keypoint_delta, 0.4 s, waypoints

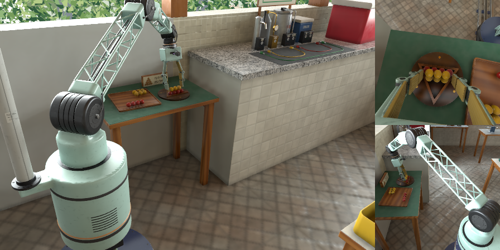R -64 729 1874, 13 97 -19, -84 1 -54, 99. Base. Camera 1539, 2 48 88, 100 -3 0

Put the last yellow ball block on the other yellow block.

R450463478522487509500520560 B500500500
